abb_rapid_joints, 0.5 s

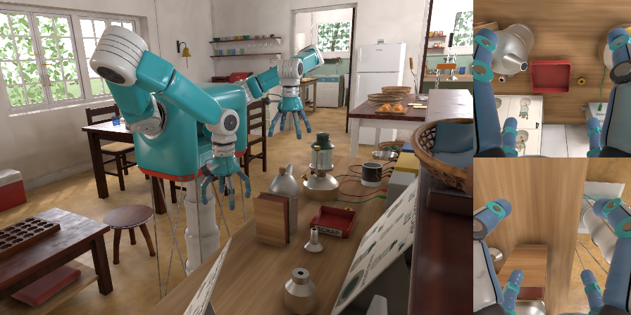R joints 122 71 -126 137 -80 53 116, 319 -252 215, 1 0 -100, -75 67 0, 104, tips 0 -59 123, 59 0 123, 0 59 123, -59 0 123. L joints 109 53 -81 119 -66 82 -135, 344 114 326, 0 0 -100, -75 67 0, 126, tips 0 73 123, 73 0 123, 0 -73 123, -73 0 123. Torso joints 472. Base. Camera 813 -929 587, -53 79 -29, 84 55 -4
T_ROB_R: MoveAbsJ [122.3,70.5,-126.1,136.6,-79.8,53.2,116.4], vmax, fine, tool0;
T_ROB_R: g_MoveTo 104.5;
T_ROB_R: Set_thumb [0.0,-58.6,123.0];
T_ROB_R: Set_index [58.8,0.0,122.9];
T_ROB_R: Set_middle [0.0,59.3,123.1];
T_ROB_R: Set_ring [-59.2,0.0,123.1];
T_ROB_L: MoveAbsJ [109.4,53.0,-81.1,119.0,-66.3,82.1,-135.2], vmax, fine, tool0;
T_ROB_L: g_MoveTo 126.1;
T_ROB_L: Set_thumb [0.0,73.0,123.1];
T_ROB_L: Set_index [72.6,0.0,123.1];
T_ROB_L: Set_middle [0.0,-72.9,123.3];
T_ROB_L: Set_ring [-72.8,0.0,123.1];
Set_torso [471.8];
Set_base [0.0,0.0,0.0];

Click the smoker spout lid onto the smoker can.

T_ROB_R: MoveAbsJ [122.4,70.6,-126.0,136.6,-79.7,53.4,116.3], vmax, fine, tool0;
T_ROB_R: Set_thumb [0.0,-58.5,123.0];
T_ROB_R: Set_index [59.4,0.0,123.0];
T_ROB_R: Set_middle [0.0,59.2,123.1];
T_ROB_R: Set_ring [-59.1,0.0,123.1];
T_ROB_L: MoveAbsJ [109.2,55.9,-80.9,120.9,-65.6,82.6,-136.2], vmax, fine, tool0;
T_ROB_L: Set_thumb [0.0,72.6,122.6];
T_ROB_L: Set_index [72.7,0.0,123.6];
T_ROB_L: Set_middle [0.0,-72.8,123.4];
T_ROB_L: Set_ring [-72.7,0.0,123.2];
Set_torso [470.6];
